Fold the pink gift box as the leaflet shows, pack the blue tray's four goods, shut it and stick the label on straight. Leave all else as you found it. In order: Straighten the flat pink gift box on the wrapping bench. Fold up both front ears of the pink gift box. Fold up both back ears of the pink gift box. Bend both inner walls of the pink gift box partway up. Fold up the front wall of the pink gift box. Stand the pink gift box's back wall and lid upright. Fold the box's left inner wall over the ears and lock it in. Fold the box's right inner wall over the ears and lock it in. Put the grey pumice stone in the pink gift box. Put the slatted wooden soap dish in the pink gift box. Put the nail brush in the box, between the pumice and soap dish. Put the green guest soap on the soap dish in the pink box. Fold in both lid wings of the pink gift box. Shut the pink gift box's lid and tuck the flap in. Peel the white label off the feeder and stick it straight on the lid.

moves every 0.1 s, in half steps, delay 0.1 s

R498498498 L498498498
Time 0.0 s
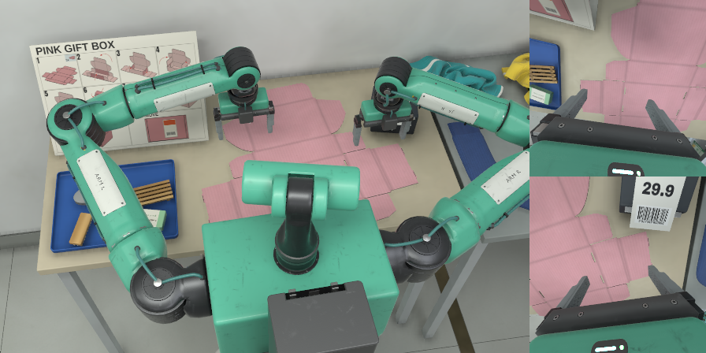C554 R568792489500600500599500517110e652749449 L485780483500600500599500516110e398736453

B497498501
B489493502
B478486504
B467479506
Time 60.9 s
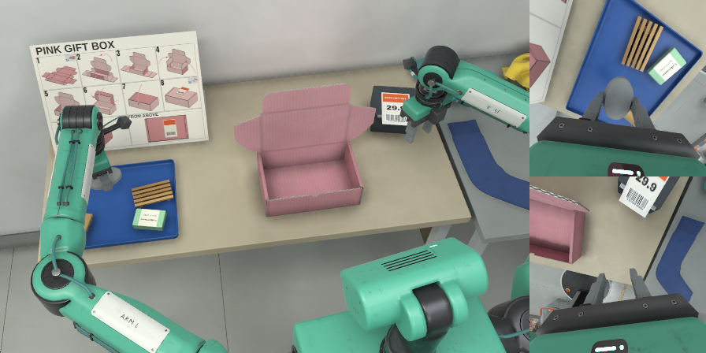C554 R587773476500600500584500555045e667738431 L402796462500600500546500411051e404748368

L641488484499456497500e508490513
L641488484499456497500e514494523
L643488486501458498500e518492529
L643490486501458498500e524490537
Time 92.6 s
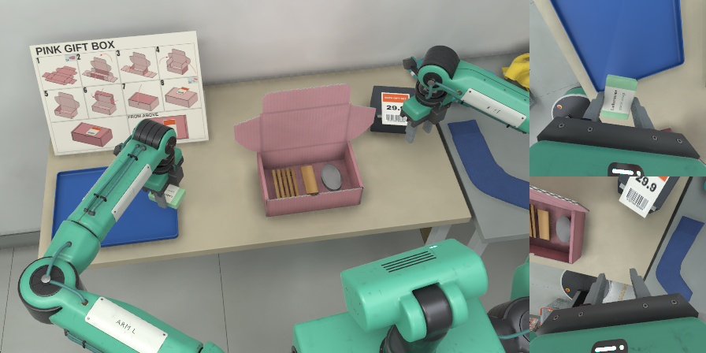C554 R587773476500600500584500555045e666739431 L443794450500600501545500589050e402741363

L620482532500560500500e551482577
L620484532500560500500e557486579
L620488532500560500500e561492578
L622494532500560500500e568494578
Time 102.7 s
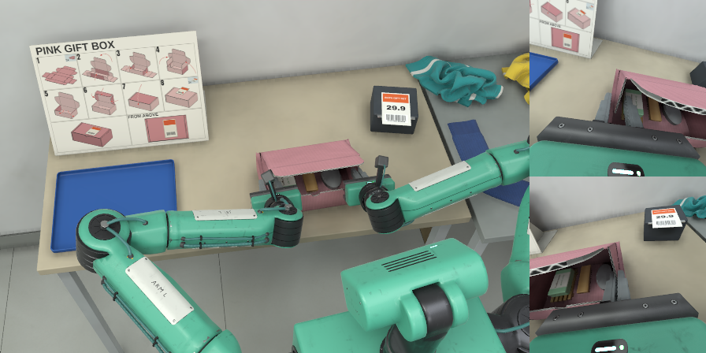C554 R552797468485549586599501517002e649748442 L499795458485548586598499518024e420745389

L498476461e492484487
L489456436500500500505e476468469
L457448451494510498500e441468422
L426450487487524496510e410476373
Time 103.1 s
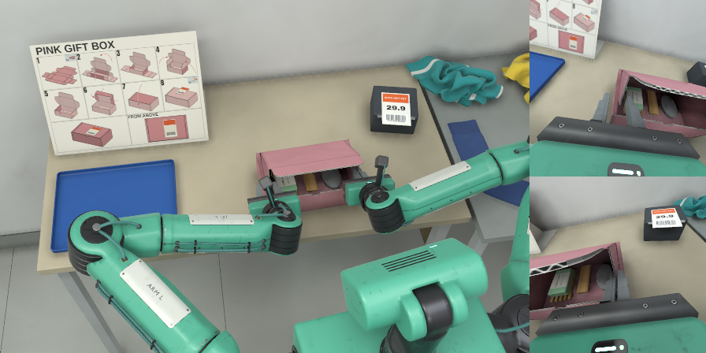C554 R552797468485549586599501517002e649748442 L498789450486549586599499517029e418741386

L426454521476542490500
L448458538470554488510
L469458545471556487500
L478460543475552488500
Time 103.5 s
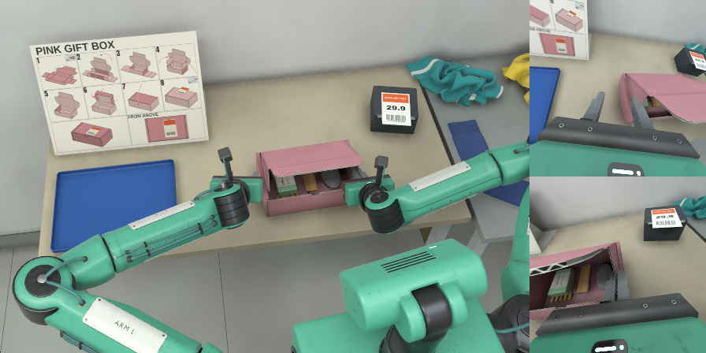C554 R551797468485549586599501517002e649748442 L484781455515564576599493487049e402736360

L490466545475552488509e503506509
L511476552473554487500e516538555
L538492552471560487510e534544591
L564506543469564486500
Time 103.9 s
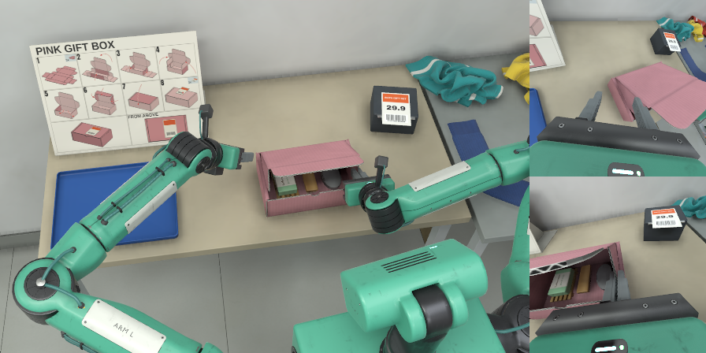C554 R551797468485549586599501517002e648748442 L484775466546573550586478454067e402738360

L580514534469564486510
L585518529469562486500
L583520528469562486510
L579520527468562488500e632532626
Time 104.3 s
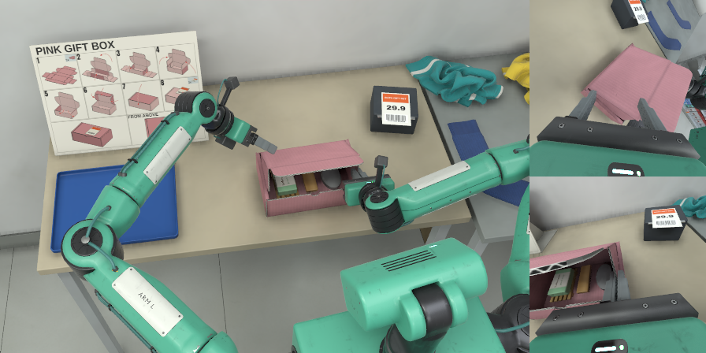C554 R551797468485549586599501517002e648748442 L499778473567574506555456429087e416746385

L573526527470558488508e651528619
L565534527474548490500e655532599
L555542526480540491500e659532580
L535530515489524494500e614522551
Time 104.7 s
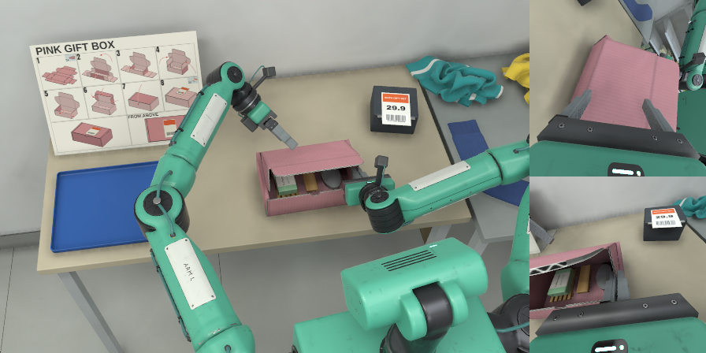C554 R552797468485549586599501517002e648748442 L514784480567565463520437425096e445752408

L514512502496508499500e552512523
hold
L495498496
L498500499501500503497
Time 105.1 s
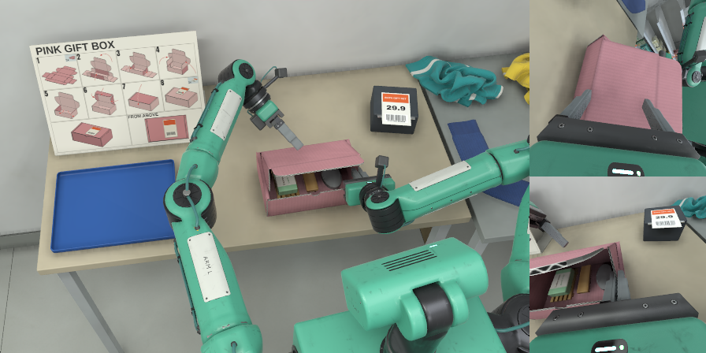C554 R552797468485549586599501517002e648748442 L517787481565562456513434426096e459755414

L500514500502502501500
L501532498502504501495
L501540496502504501500
R499498497502500501522 L502532494504502501500
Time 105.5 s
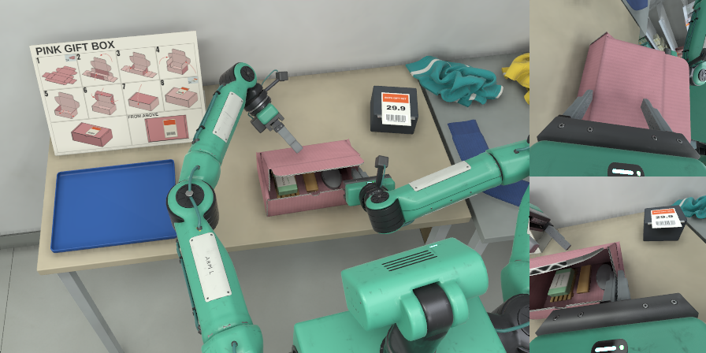C554 R552797468485549586599501517002e648748442 L518792482564563456512435425091e460757415

L502516494
L500508494
hold
R501498498 L499502497
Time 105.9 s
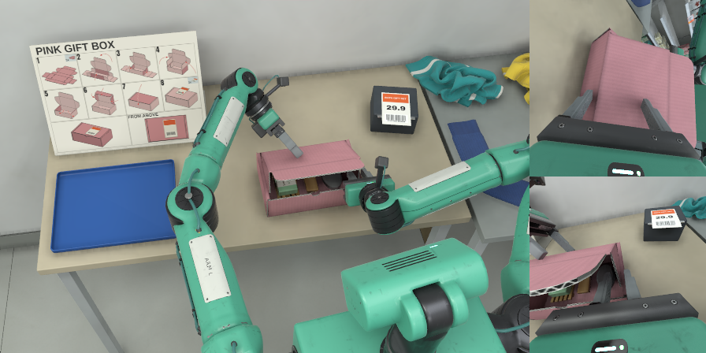C554 R552797468485548586599501517024e648748442 L518795481564563456511436424091e459759414

R506482468
R509464432498500499512
R483456409488502498500
R445458407477502495514
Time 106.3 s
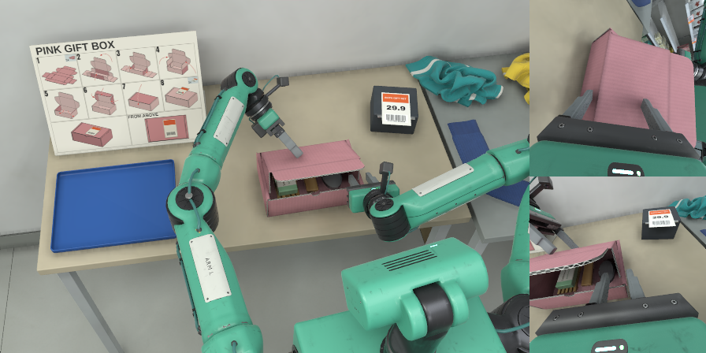C554 R553792459485550585599501517036e648747442 L518795481564563456511436424091e459759414

R415456418471502493500e380440521
R400448431471502493504e374418508
R395440440477502495500e379400491
R396436450482500496500e390416482
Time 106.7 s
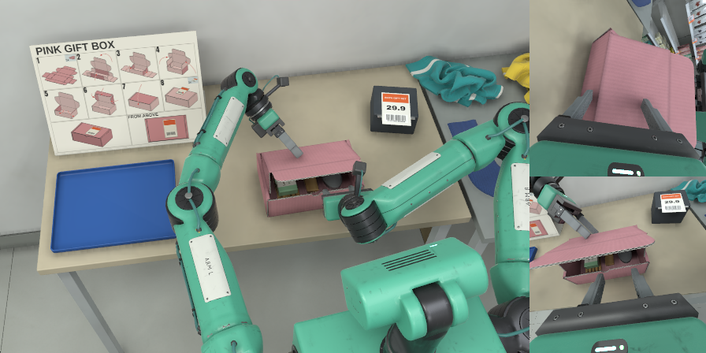C554 R535783443489566574599500515050e626735445 L518795481564563456512436424091e459759414

R412420485
R436408524
R465430531
R489470515
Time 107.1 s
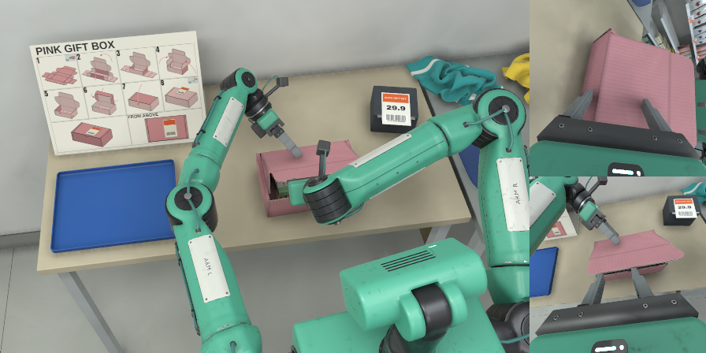C554 R518766442490571570599500515050e609720441 L518795481564563456512436424091e459759414

hold
R503500499500500500500
hold
hold
R502514501
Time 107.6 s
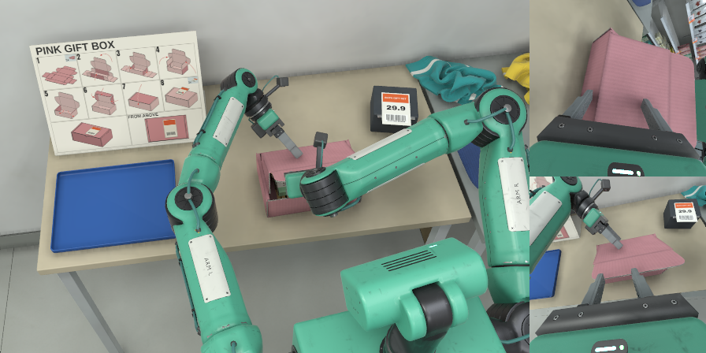C554 R518765443489571570599500515050e609718441 L518795481564563456512436424091e459759414

R505532504
R504536508
R501530509
R501534498
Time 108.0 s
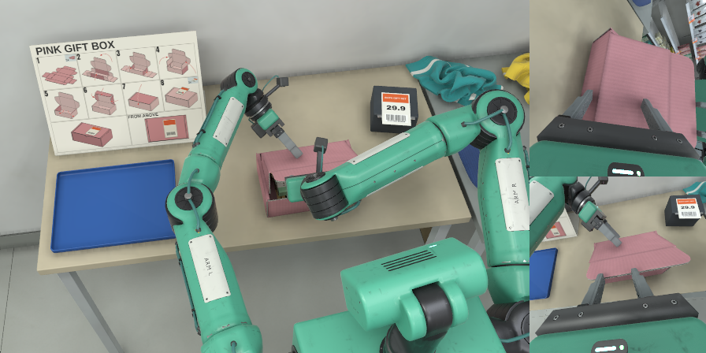C554 R518771444489571570599500515050e609721442 L518795481564563456512436424091e459759414

R503546490
R504556493
R501560503
R500562515
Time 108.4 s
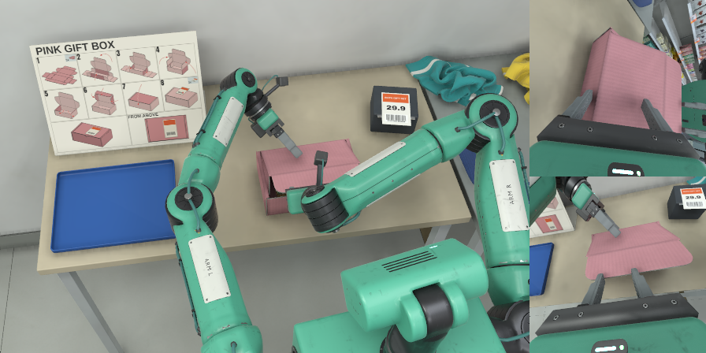C554 R518779441489571570599500516050e608725443 L517795482564564458512437423092e459759414

R498560527
R497554535
R496544539
R495532542
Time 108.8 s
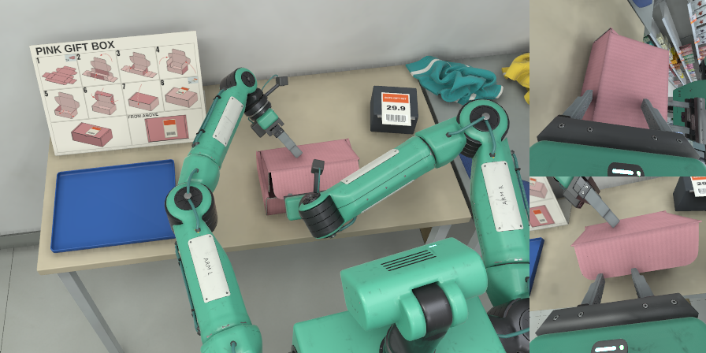C554 R518791446489571569599500516050e607732445 L517795482564564457512437423092e459759414

R494524544
R498514533
hold
hold
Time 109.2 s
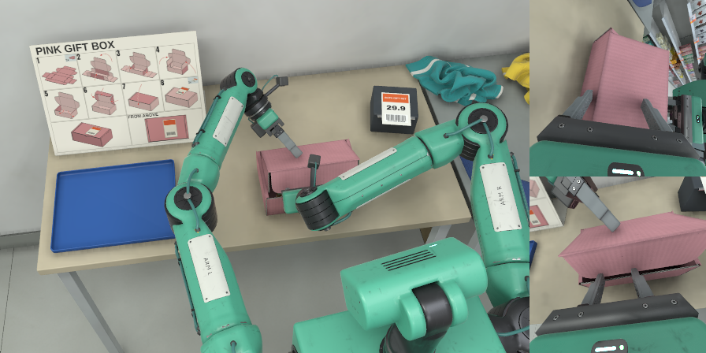C554 R517796453489571570599500516050e608736446 L517795482564564457512437424091e459759414

hold
R496498505
R495500509500502500500 L502500494500502500500
R496502505 L502504492512502502500
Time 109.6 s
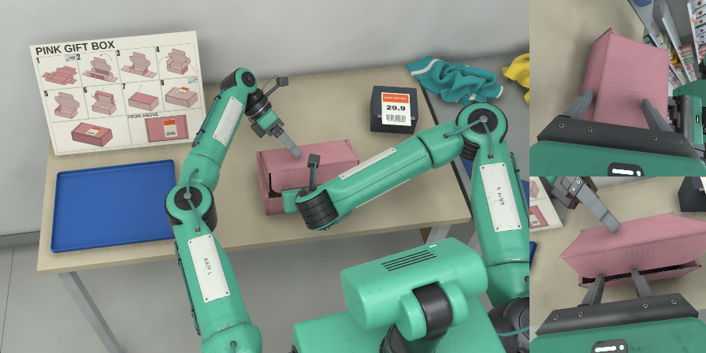C554 R516796454489571570599500515050e608736446 L517795482564564457512437423091e459759414

R499504497 L503508490526500504500
R502502488 L501510490534500505500
R504496480 L501508492536500505500e447488477
R506488468 L502508494536502507500e452488474
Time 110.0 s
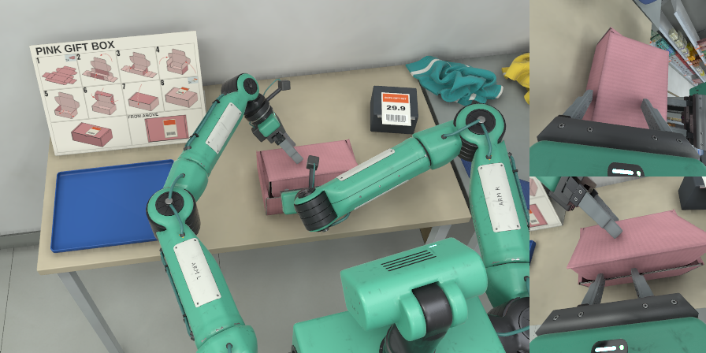C554 R516797452490571570599500515050e607736447 L518797480562572470513452413091e450758411

R505482458 L502510494536502507500e459490478
R506474454 L502512494536500505500e459494479
R506468460 L501512496536500505500
R505466464 L501510498536500507500
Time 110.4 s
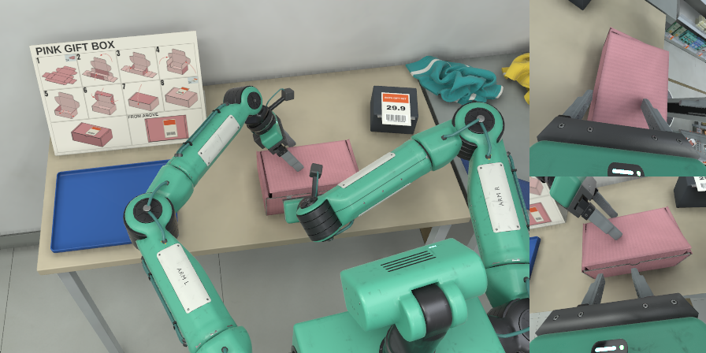C554 R517793444490571570599500515050e605734446 L518799480559580489515476404091e440755405

R505472470 L501510498534500506500
R504482482 L501506498522502503500
hold
hold
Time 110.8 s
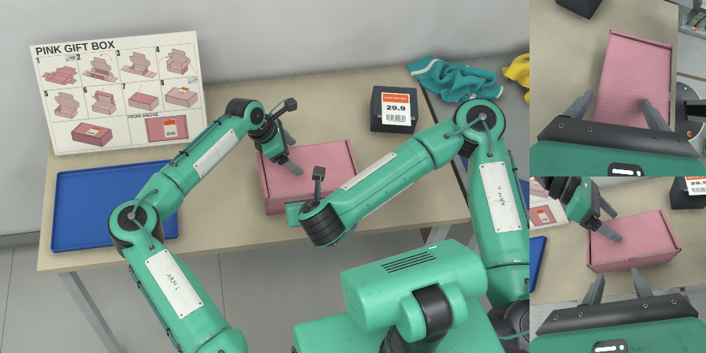C554 R518788439490571570599500515050e604731445 L518800480557582504515495401091e433754401

R502500501
L501506498501500503500
hold
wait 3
R553486506502506507500 L497480497501500509491
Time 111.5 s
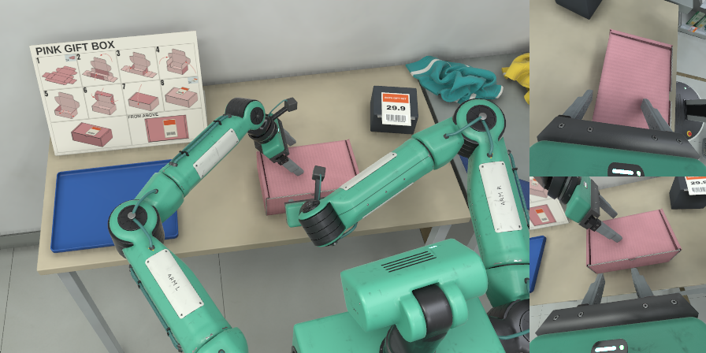C554 R518788439490571570599500515050e604731445 L518800480557582504515494401091e433754401

R600474515503514516497 L493458496501500517475
R617468516505528531500 L491450495500502527500e522440509
R605470514506540542500 L486464491498502533485e528438511
R594472515508546549500 L474476490497502535500e527446508
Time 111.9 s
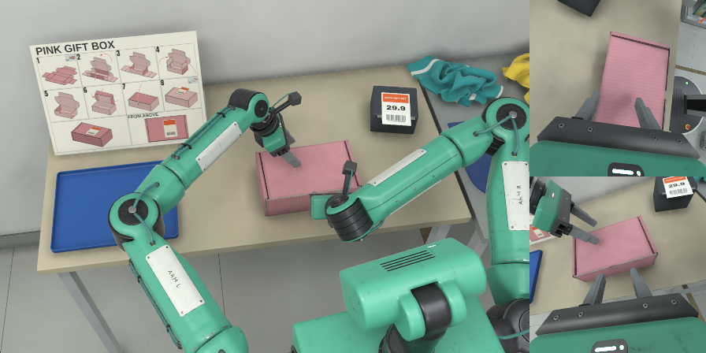C554 R534784442489568572599512504047e622730445 L516794479547588503515496401066e435747402

R593476519507548550500e601502478 L466484489497500537484e525454506
R590480528507546550500e601502471 L464488487497500537500e525458506
R583484541508546549497e599524473 L465490485497502537484e523462505
R574498559508546549500e587546477 L462494486499502537500e524464503
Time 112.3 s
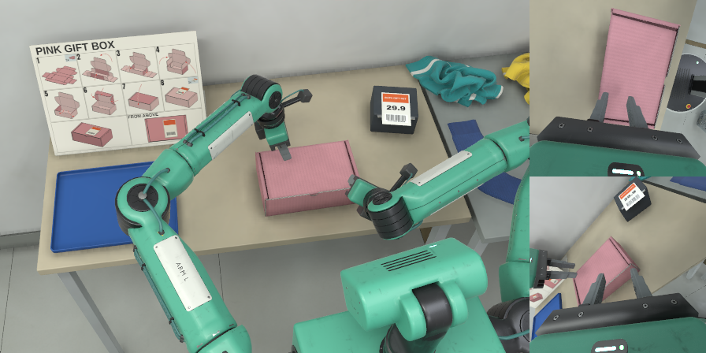C554 R554779447490561579585547474047e644732441 L510790477523597501515498401035e440736403

R561506574507546550500 L466498487498500533500
R552510581507546550500 L478498491498500520500
R547512584507548550497
R545514583508546549500
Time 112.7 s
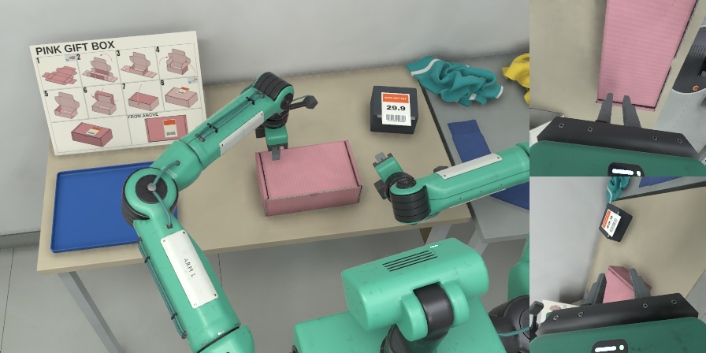C554 R568780462497554584549574454044e660742436 L503790475501600500515500401019e443730403

R544516585508544547500
R544522592508538540500
R539530601507530532500e518532491
R531542606503516518500
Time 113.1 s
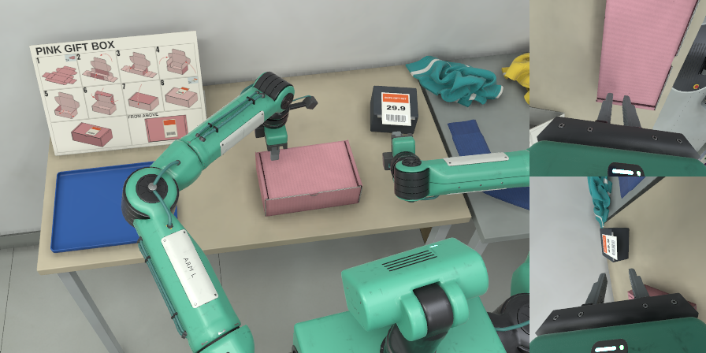C554 R577784481507551586506586449041e667752433 L503790475500600500515500401019e443730403

R522548603
R511532564
R500510521
hold
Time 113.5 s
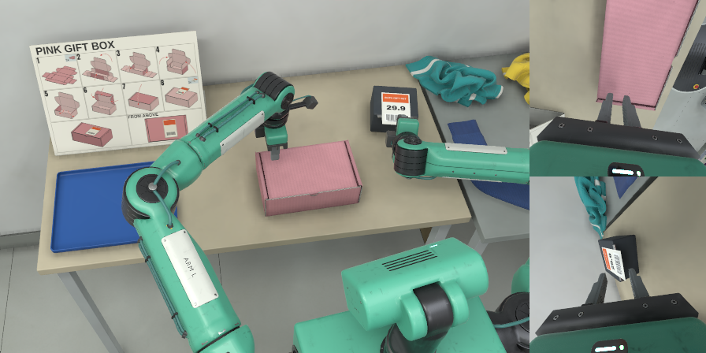C554 R583793501509551586495586450041e669757432 L503790475500600500515500401019e443730403

hold
L499498497
R499498497500500500500
R497502510
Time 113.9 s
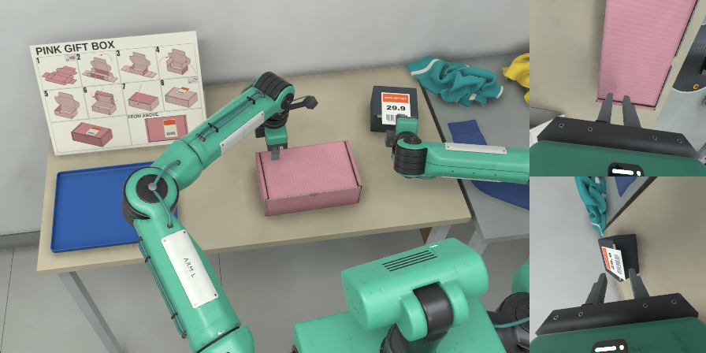C554 R583793502509550586495586450041e669757432 L503790475501600500515500401019e443730403

R497508529
R499516544
R501522544
R502518532
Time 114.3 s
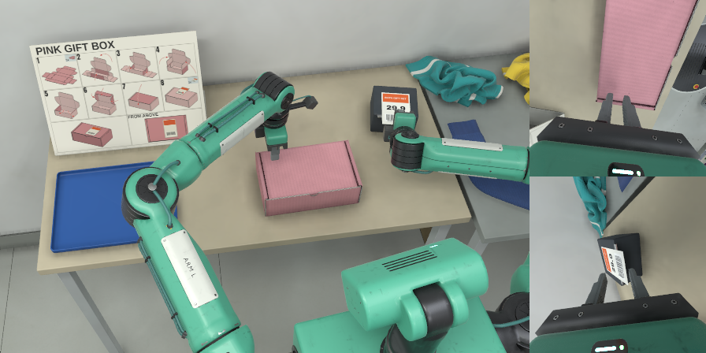C554 R582796508509550586495586450041e667758433 L503790475501600500515500401019e443730403

hold
hold
hold
R499498497500500500460
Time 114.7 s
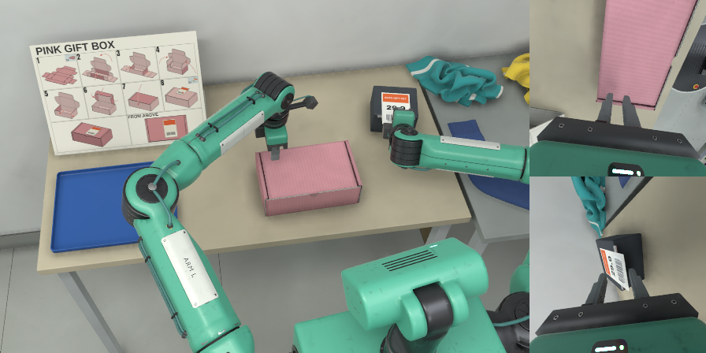C554 R583797511509550586495586450041e666760433 L503790475501600500515500401019e443730403

hold
hold
hold
R499500496500500500500
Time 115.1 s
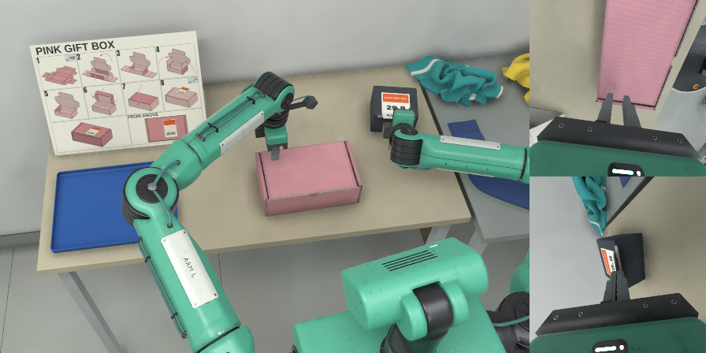C554 R583797512509550586495587450000e666759433 L503790475501600500515500401019e443730403

hold
hold
hold
R497486495
R498466493e499482502
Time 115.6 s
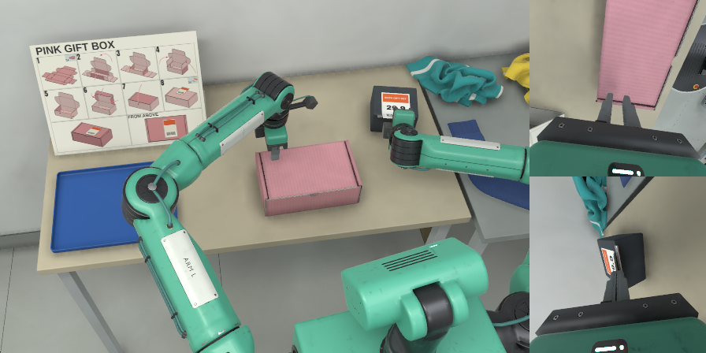C554 R583797512509549586495587451000e666760433 L503790475501600500515500401019e443730403

R497442489e503470499
R497426484
R491414481
R482410471
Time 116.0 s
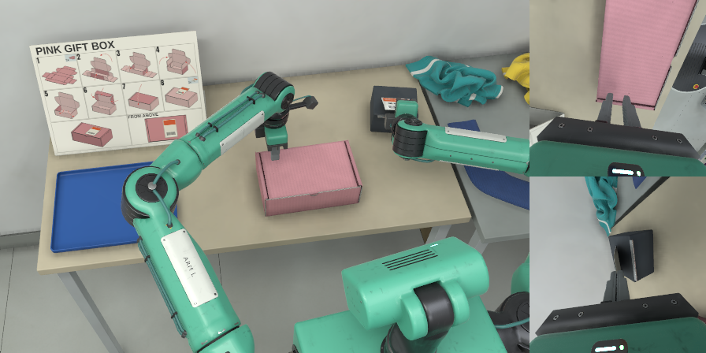C554 R582785510509550586495587450000e667754433 L503789475501600500515500401019e443729403

R461426450500496500500
R443454434500494500500
R432480424500490500500e462484520
R426496422500488500500e455486522
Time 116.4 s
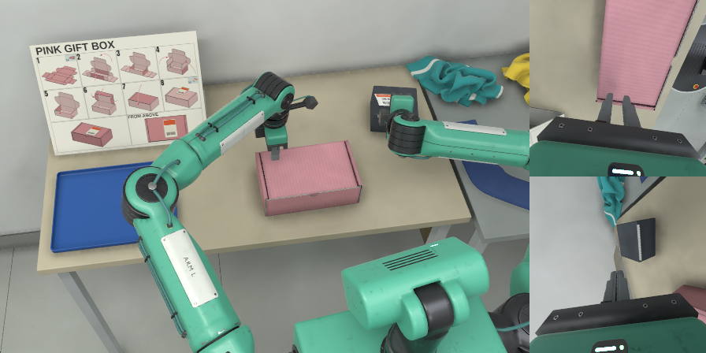C554 R574772499506550586496586450000e664748435 L503790475501600500515500401019e443729403

R425502420500486500500
R424502421500486500500
R423504425500486500500
R417510430500486500500
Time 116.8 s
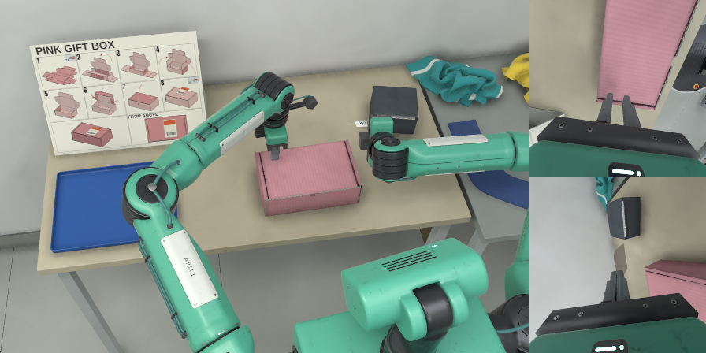C554 R558772482497550586501587450000e654746439 L503789475501600500515500401019e443730403

R412516439501486498500
R407522450501486498500
R405530462500490500500e411506524
R413532470499494502500e410498518
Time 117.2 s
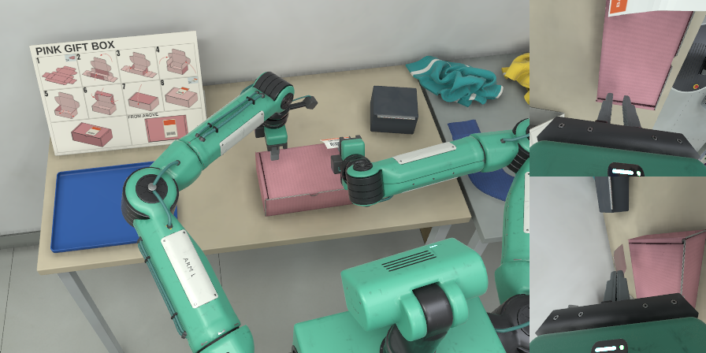C554 R539777471489550586507587450000e638747445 L503790475501600500515500401019e443730403

R445518483e441490508
R480504491e476498503
Re502500501
hold
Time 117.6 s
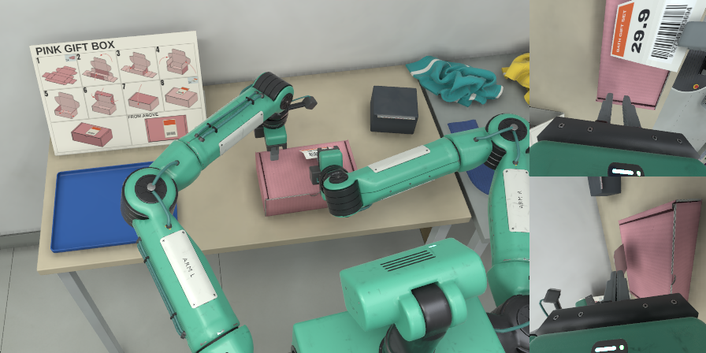C554 R529780467488550586507587450000e625746447 L503789475501600500515500401019e443730403

hold
R497514495 L509498499
R495530490500498500500 L519500500
R496536486e491506501 L525502500
